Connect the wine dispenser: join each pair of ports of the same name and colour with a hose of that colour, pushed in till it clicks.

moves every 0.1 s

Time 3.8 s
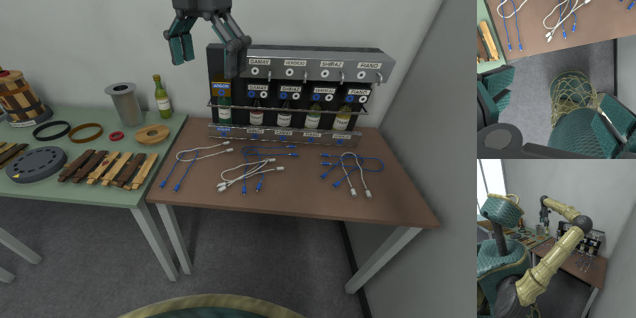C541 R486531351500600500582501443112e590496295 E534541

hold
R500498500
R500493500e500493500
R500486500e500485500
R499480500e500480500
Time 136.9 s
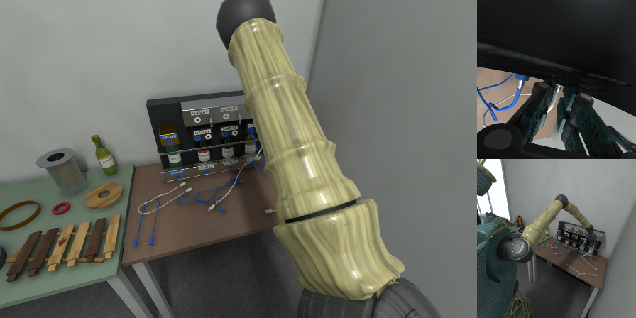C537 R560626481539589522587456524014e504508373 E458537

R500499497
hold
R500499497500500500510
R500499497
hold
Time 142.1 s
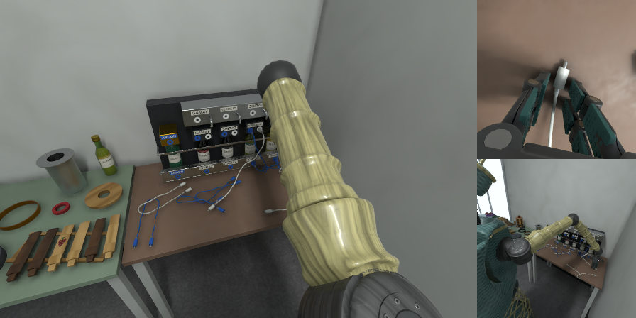C537 R587683461506600500498500400025e527544393 E458537

R500501500500500500469
hold
hold
hold
R500495499
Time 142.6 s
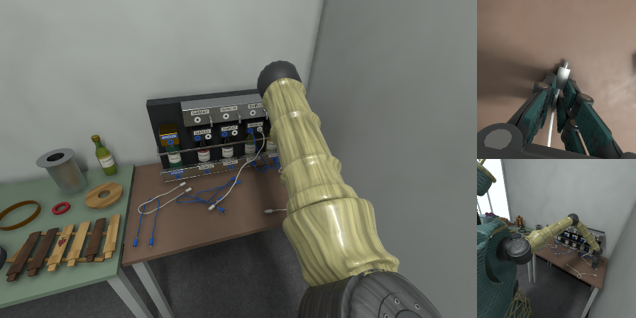C537 R587683461506600500498500400013e527544393 E458537

R500484498
R501470497500499500500
R502457493500497500500
R505449487500492499500e497460486
R509446481500487499500e502456483
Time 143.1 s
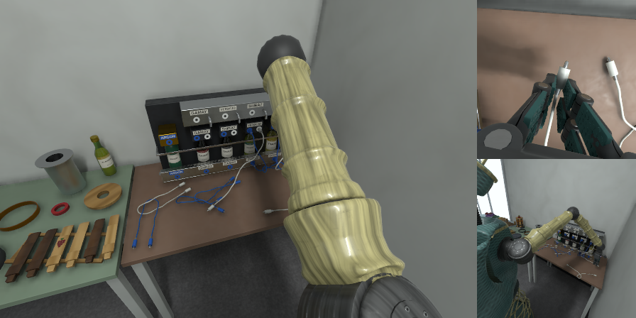C537 R588664456506600501506501400013e525529387 E458537

R509446476499481500500e509453480
R507447473499476500500
R502448474499473500500
R496449478499472499500
R491451481499472499500
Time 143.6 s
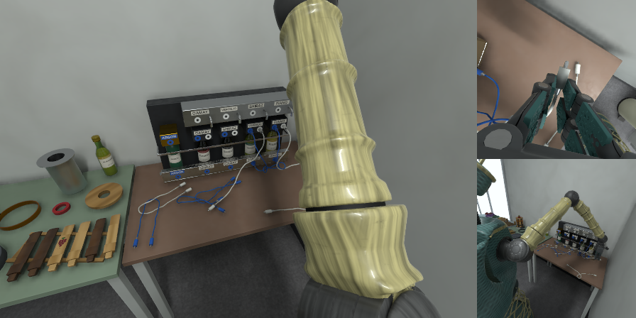C537 R590635445505600504551501414013e531501373 E458537

R487452483499471500500
R483453485498471500500
R480452486498471500500
R477452489499471500500
R475454492500472500500
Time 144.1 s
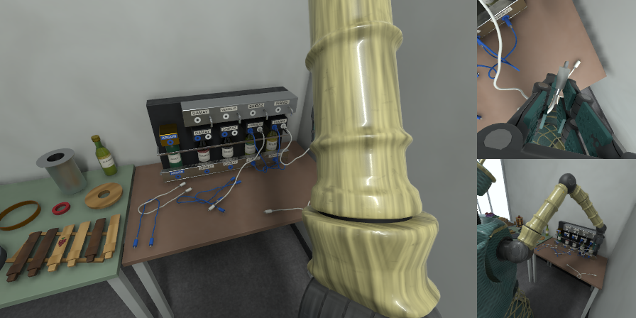C537 R580610437503600506588500453013e534479353 E458537

R474458499499472500500
R471462508499471500500e502484480
R469472520499471500500
R470486531499472500500
R473500539500475500500
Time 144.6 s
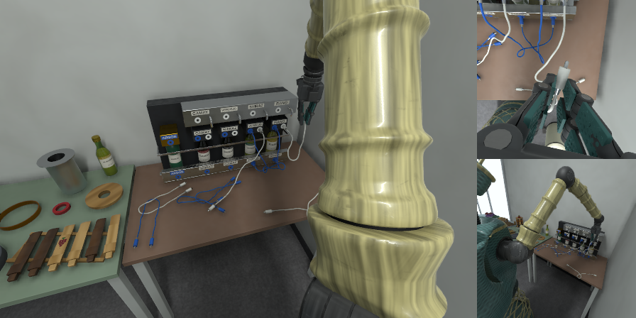C537 R565595447500600505600499505013e536472346 E458537

R476509545500478501500
R478512545500484501500
R479512543501490500500
R482511537501494500500
R487509528
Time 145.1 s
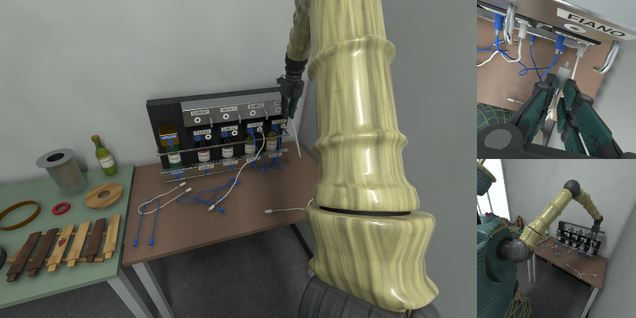C537 R554601470499600504596500528013e538486361 E458537

R493506519
R496503511
R497501505
hold
hold
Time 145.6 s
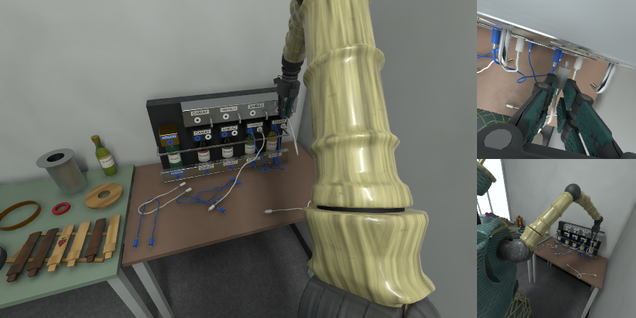C537 R552603474499600505596500527013e538491365 E458537

hold
hold
hold
hold
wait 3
R498499504
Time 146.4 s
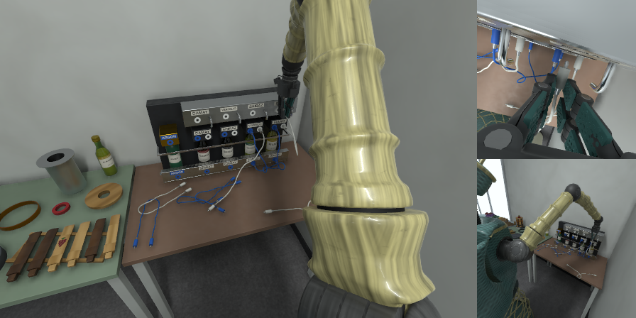C537 R552603474499600505596500527013e538491365 E458537

R496498508501500500500
R496499508
R497500507
R497499507
R496499507501500501500
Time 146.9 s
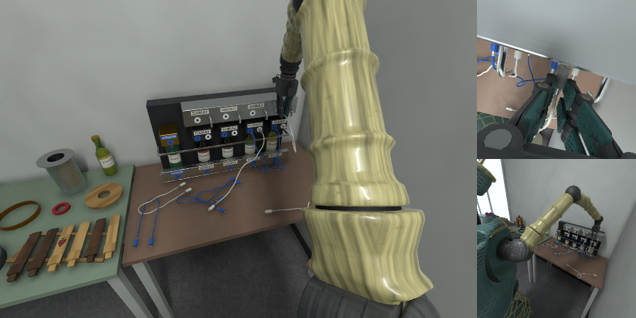C537 R551603478499600505596500527013e537494368 E458537

R497499508
R498499507
hold
hold
R498499506
R498499508
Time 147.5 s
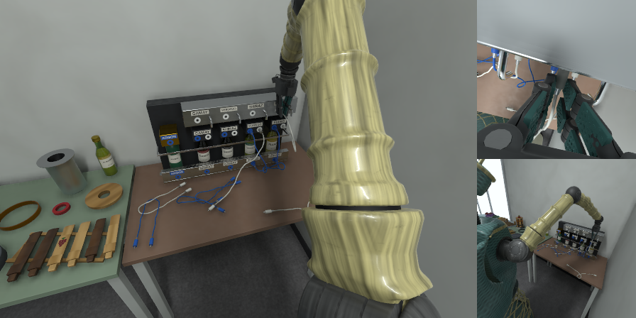C537 R551603480498600505596501527013e537495369 E458537

R497499511503500500500
R496499512
hold
hold
R499499504
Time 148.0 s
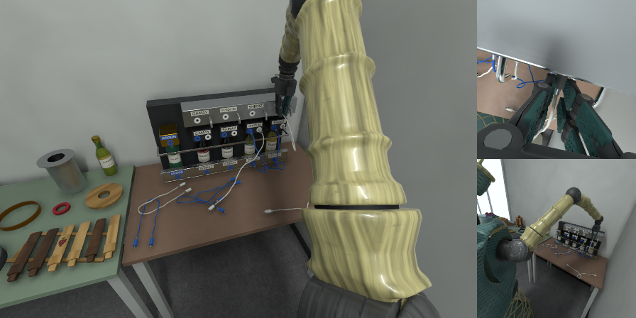C537 R550603481498600504596501527014e537496370 E458537

R500499497502501500500
R500499496
R501498496500500500500
hold
hold
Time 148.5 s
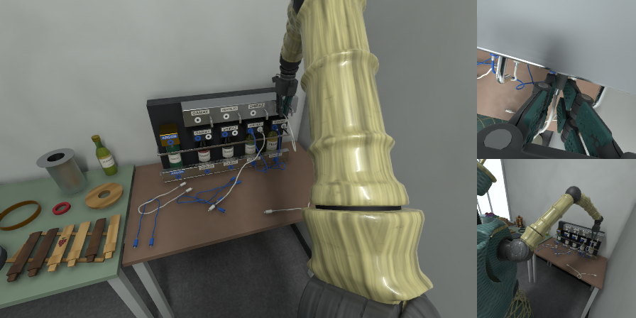C537 R551603479498600506596500527013e537494367 E458537

R500498497500500500510
hold
R500498497
hold
R499495496
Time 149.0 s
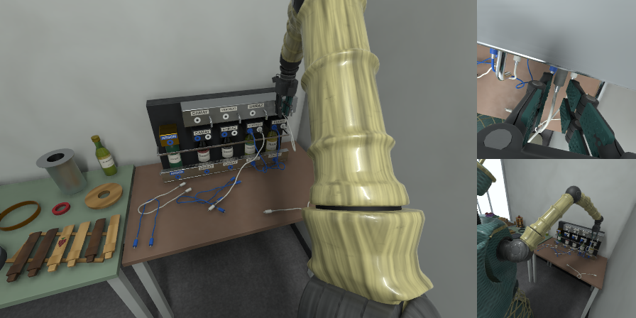C537 R551603479498600506596500527024e537494367 E458537

R501487490
R501477479
R499470467e495471472
R494469459500499500510
R489472454499497500500
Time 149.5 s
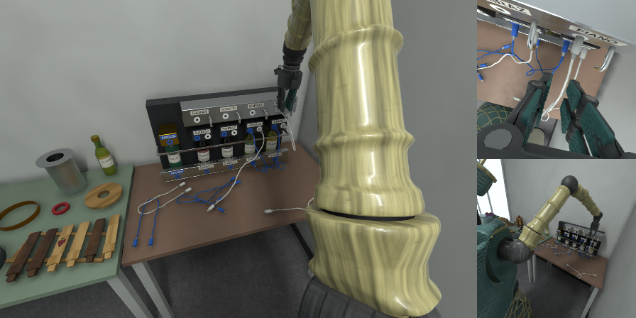C537 R550590464498600506596500528029e536481355 E458537

R484480452499494499500
R477492454499490499500
R472502458499485500500
R469507461499481500500
R468511462499477500500
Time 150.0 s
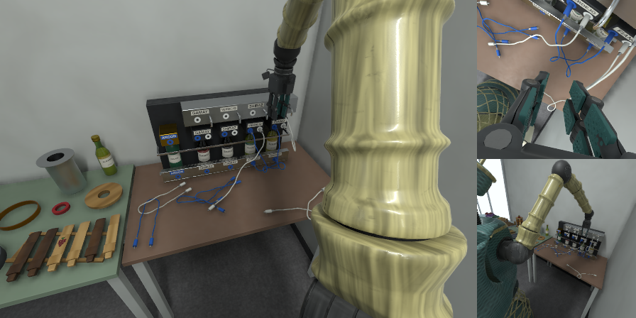C537 R536588441497600506585499552034e535467337 E458537

R467513465500474500500
R467514468500474501500
R466515469499473501500
R466516469499473500500
R465517471500473500500
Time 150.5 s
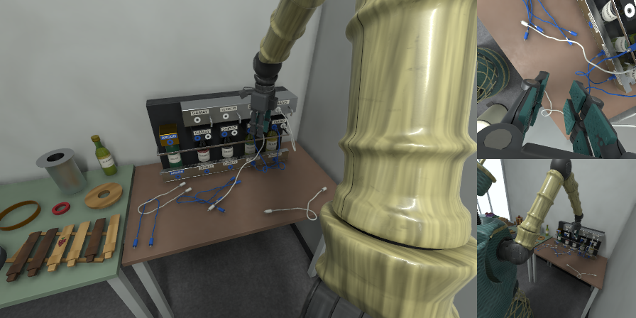C537 R517597423495600504549499587034e540463330 E458537

R464520472499473501500
R465523474499474501500
R466528478499474501500e500507514
R465531480500473501500e497511519
R465534482500473501500
